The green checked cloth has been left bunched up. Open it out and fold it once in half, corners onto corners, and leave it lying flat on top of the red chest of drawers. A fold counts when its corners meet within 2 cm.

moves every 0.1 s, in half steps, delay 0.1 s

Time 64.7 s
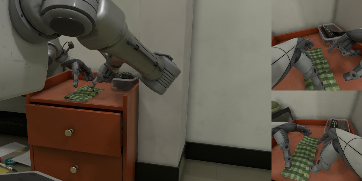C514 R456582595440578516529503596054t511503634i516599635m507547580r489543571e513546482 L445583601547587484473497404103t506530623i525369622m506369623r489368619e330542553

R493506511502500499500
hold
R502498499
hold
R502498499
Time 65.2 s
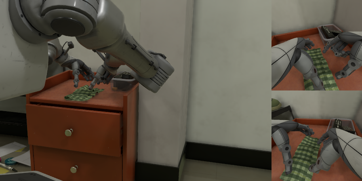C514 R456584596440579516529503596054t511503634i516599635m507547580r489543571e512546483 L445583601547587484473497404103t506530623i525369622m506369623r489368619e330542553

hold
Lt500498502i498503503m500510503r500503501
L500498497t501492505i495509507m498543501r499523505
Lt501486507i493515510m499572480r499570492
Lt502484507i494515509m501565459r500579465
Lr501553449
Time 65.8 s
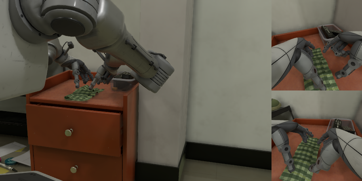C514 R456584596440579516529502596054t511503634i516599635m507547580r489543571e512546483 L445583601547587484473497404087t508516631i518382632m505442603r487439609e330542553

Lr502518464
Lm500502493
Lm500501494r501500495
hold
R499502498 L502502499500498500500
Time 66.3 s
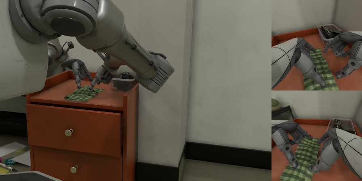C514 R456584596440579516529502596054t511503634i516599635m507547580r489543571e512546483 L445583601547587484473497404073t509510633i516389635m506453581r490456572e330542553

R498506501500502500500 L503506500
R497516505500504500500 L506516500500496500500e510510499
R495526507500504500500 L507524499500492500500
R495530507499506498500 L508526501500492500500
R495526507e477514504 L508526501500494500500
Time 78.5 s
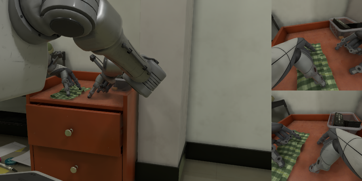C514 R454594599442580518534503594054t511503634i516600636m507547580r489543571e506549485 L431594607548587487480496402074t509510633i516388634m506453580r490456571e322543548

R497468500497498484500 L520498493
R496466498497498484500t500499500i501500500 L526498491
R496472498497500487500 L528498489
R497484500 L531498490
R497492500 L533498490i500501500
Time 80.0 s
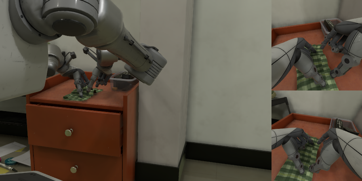C514 R453587599452587515533502594054t511503634i516599636m507547580r489543571e507542489 L446594602548587487480497402069t509510633i517396637m506453580r490456571e333550550

R500498497 Li500501500
R499496496
Li500500499
Li499500500
Li499499500
Li499500500
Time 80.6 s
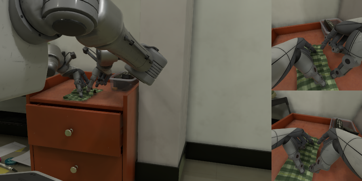C514 R453587599452587515533502594054t511503634i516599636m507547580r489543571e507542489 L446594602548587487480497402070t509510633i517396636m506453580r490456571e333550550

hold
hold
Rt498489500i508507500
Rt498483498i509517497
Rt497481495i507517496
Rt498485494i503516494 Li499501500
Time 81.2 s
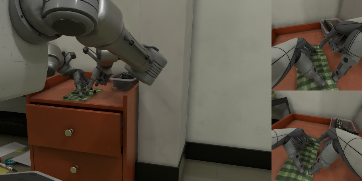C514 R453587599452587515533502594074t509489633i524612634m507547580r489543571e507542489 L446594602548587487480497402070t509510633i517396636m506453580r490456571e333550550

Ri502516493
Ri501516492
Ri501513492
Li499502500
Ri501506495
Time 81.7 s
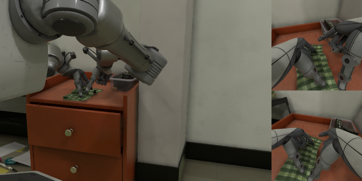C514 R453587599452587515533502594098t507476627i527635623m507547580r489543571e507542489 L446594602548587487480497402070t509510633i517396636m506453580r490456571e333550550

Ri501506495
Li499503501
Ri500505496
Ri500505496 Li499504501
hold
Li499502500
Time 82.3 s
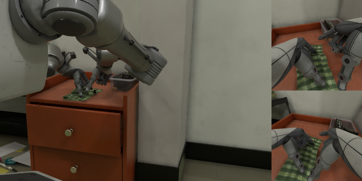C514 R453587599452587515533502594100t507476627i527639620m507547580r489543571e507542489 L446594602548587487480497402069t509510633i516398636m506453580r490456571e333550550

hold
hold
Li500501500
Ri500502498
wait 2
Ri501504497
hold
Ri500503498
Ri500499500
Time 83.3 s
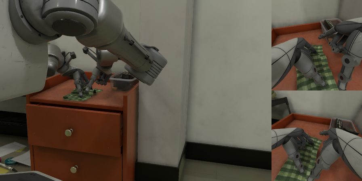C514 R453587599452587515533502594102t507476627i528641619m507547580r489543571e507542489 L446594602548587487480497402069t509510633i517397636m506453580r490456571e333550550

Ri500499501
Li499502501
hold
hold
Li500501500
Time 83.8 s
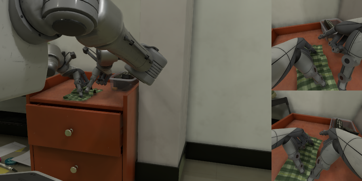C514 R453587599452587515533502594101t507476627i527640620m507547580r489543571e507542489 L446594602548587487480497402068t509510633i516398637m506453580r490456571e333550550

Li500500499
Li500498499
Li499498499
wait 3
Li499500500
Li500501500
hold
Li500502501
hold
Li499503501
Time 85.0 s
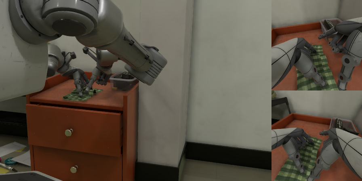C514 R453587599452587515533502594101t507476627i527640620m507547580r489543571e507542489 L446594602548587487480497402069t509510633i517397636m506453580r490456571e333550550

hold
Li499501500
hold
Li499500500
hold
Li500499499
hold
Li500498499
hold
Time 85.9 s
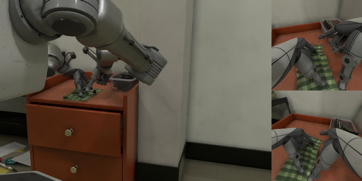C514 R453587599452587515533502594101t507476627i527640620m507547580r489543571e507542489 L446594602548587487480497402069t509510633i517396636m506453580r490456571e333550550

Li499500500
hold
Li499502501
hold
Li499502501
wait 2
R502500499 Li500500499
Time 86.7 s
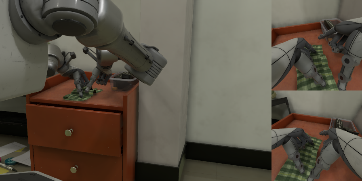C514 R453587599452587515533502594101t507476627i527640620m507547580r489543571e507542489 L446594602548587487480497402069t509510633i516397637m506453580r490456571e333550550

R500504500498500501500 Li500498499
R499510498496502501500 L500500497500500500500i500497499
R496516498496504501500
R495520497496504501500
R496522498494504502500 L502498499502500499500
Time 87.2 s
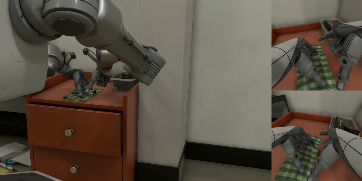C514 R452590599452587513535505594101t507476627i527640620m507547580r489543571e505543489 L446594602548587487480497402070t509510633i517395636m506453580r490456571e333550550

R499522498496504501500 Li499500500
R499518498497502500500 Li499501500
R499514498
R499512498 Li500501500
R500510497
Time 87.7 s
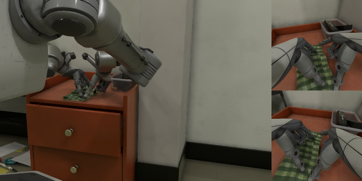C514 R452596599451587511537508593101t507476627i527640620m507547580r489543571e503544490 L446594602549586488480498402070t509510633i516395636m506453580r490456571e333550550

R500506497500502500500 Li500501500
Li500498500
Rt501503502 Li500494499
Rt501505503 Li500493498
Rt501507503 Li500494498
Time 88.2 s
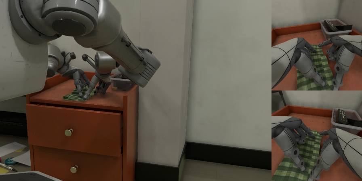C514 R451597599451586511537510592103t507475627i527640620m507547580r489543571e502544490 L446594602549586488480498402072t509510633i516391635m506453580r490456571e333550550

Rt501508503 Li500497499
hold
hold
Rt501506502
Rt501510503
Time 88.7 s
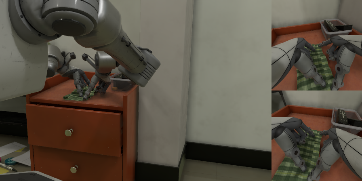C514 R451597599451586510537510592098t507480629i527640620m507547580r489543571e502544490 L446594602549586488480498402074t509510633i516387634m506453580r490456571e333550550

hold
Rt501508503
hold
hold
Rt501506502
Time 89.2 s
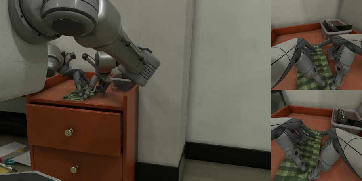C514 R451596599451586510537511592094t508484631i527640620m507547580r489543571e502543490 L446594602549586488480498402074t509510633i516387634m506453580r490456571e333550550

Rt501505501
Rt501505501
hold
Rt501505502
hold
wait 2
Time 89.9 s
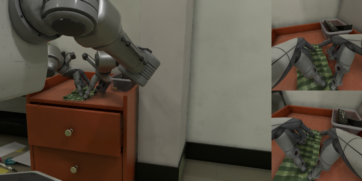C514 R451596599451586510537511592093t508484631i527640620m507547580r489543571e502543490 L446594602549586488480498402074t509510633i516387634m506453580r490456571e333550550

Rt501505501
hold
hold
Rt501505502
hold
hold
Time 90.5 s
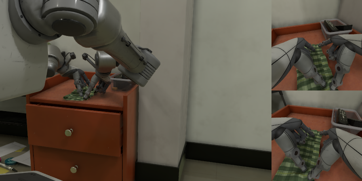C514 R451596599451586510537511592093t508484631i527640620m507547580r489543571e502543490 L446594602549586488480498402074t509510633i516387634m506453580r490456571e333550550

hold
Rt501505501
hold
hold
Rt501505502
hold
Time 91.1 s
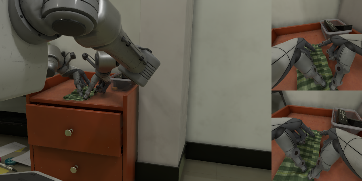C514 R451596599451586510537511592092t508485631i527640620m507547580r489543571e502543490 L446594602549586488480498402074t509510633i516387634m506453580r490456571e333550550

L499500498
Rt501505501 L497498500
R502510499 L491498502
L483498504
R502512499 L477498507e483484501
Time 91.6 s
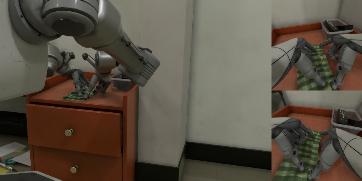C514 R451596599450586510537511592092t508485631i527640620m507547580r489543571e502543490 L443594603549586488480498402074t509510633i516387634m506453580r490456571e331550549

Rt501505502 L472498508
L471498509
L470500508
Rt501505501 L470498508
L468498509
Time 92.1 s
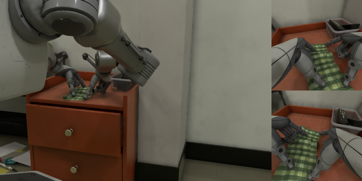C514 R451596599450586510537511592093t508484631i527640620m507547580r489543571e502543491 L435594605549586488480498402074t509510633i516387634m506453580r490456571e325546548

L475498508
Rt501505502 L484500503
L491500502
R503510497
hold
